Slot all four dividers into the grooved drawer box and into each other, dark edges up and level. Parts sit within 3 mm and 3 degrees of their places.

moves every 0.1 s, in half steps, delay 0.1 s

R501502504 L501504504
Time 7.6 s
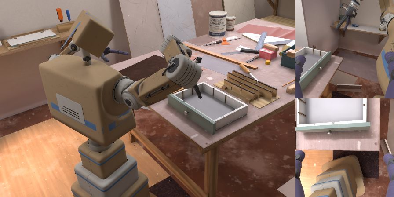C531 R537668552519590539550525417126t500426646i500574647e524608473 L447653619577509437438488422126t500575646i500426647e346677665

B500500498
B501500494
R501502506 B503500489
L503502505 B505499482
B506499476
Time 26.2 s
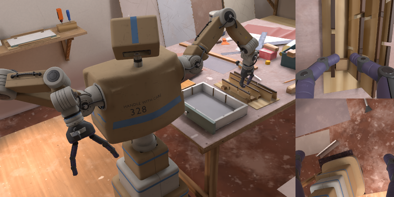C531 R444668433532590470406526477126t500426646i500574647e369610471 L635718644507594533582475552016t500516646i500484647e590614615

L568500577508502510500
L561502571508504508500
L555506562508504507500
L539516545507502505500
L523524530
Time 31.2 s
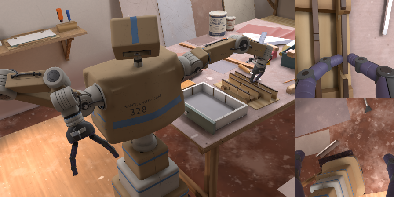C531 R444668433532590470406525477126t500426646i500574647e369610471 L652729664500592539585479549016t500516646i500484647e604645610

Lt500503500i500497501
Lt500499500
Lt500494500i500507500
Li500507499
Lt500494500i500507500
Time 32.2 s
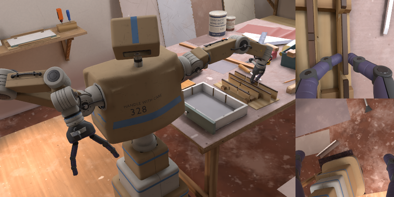C531 R444668433532590470406525477126t500426646i500574647e369610471 L652729664500592539585480549003t500509646i500490647e604645610

L500496500t500471480
L500486500t500471481
L500474502
L498456502
L498438500
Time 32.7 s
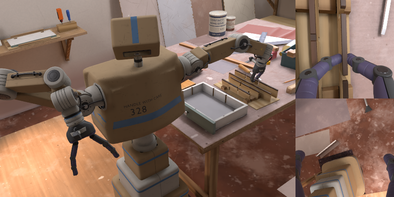C531 R444668433531590470406525477126t500426646i500574647e369610471 L652724664500592539585479548001t500508645i500490646e604641610

L496426501
L496420501
L496428501
L498448500
L498470500
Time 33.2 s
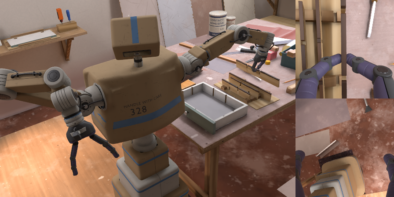C531 R444668433532590470406525477126t500426646i500574647e369610471 L652705664500592539585479548001t500507644i500490646e602629608

hold
hold
hold
L496500501 B498500499
B491498496
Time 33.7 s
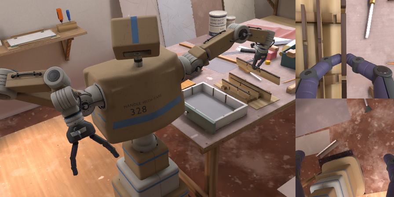C531 R444668434531590470406525478126t500426646i500574647e369610471 L652705664500592539585479548001t500507644i500490646e602629608

Lt500473483i500545465 B480497492
B469495488
B460494484
B451492481
B443491478
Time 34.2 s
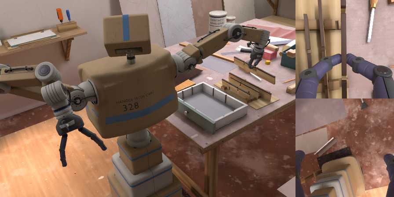C531 R424668451530590468405526483126t500426646i500574647e354610490 L645704670502592539588479544001t500508645i500490646e593629616

B438491476
B433491474
B431491473
B429491473
B431491473
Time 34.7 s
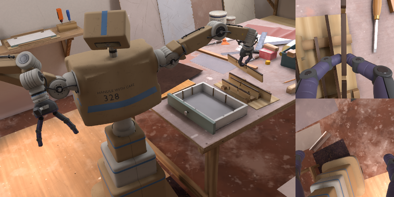C531 R392668484527590465404526492126t500426646i500574647e328609530 L633704681506592539591479535001t500508645i500490646e578630632

B435491474
B440491476
B445491478
B455492482
L511506502 B464493486
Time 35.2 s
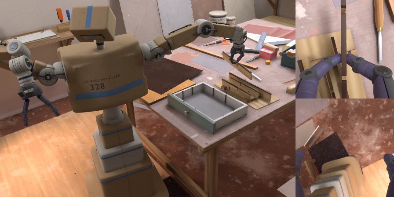C531 R370668513524590463403526499126t500426646i500574647e309608565 L625704690509592538594479528001t500508645i500490646e566632646

B474495489
L511504502 B484497493
hold
hold
L509502502
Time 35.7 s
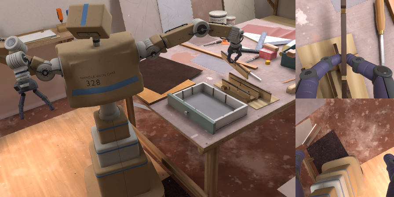C531 R366669518523590463403525501126t500426646i500574647e304608574 L624705691510592538594479526001t500508645i500490646e563632650

hold
hold
hold
hold
R503502503 L493504487500498502500i500545464
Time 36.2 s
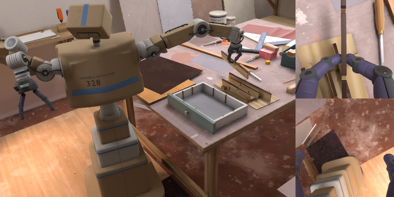C531 R366669518523590463403525501126t500426646i500574647e304608575 L624704692510592538594479526001t500508645i500490646e563632650

L477504470498496502500
L460502449498494502500
L451504435497492505500
L442504425497490507500
L436506416497488507500
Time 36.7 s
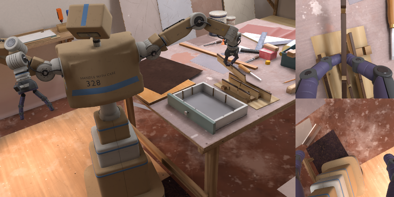C531 R366669518523590463403525501126t500426646i500574647e304608574 L613705677505592538593482532001t500508645i500490646e559620649

L432506413497488507500
L432506413495490507500
L434504416495490507500
L432504415495488507500
L432506415495488507500
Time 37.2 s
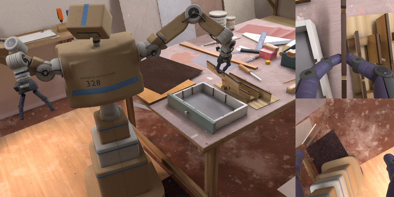C531 R366669518523590463403525501126t500426646i500574647e304608574 L594705654498593536590486540001t500507645i500490646e554611647

L434506414498488509500
L434506414498488509500
L432506415495488507500
L432506417495488507500
L432508417495488507500
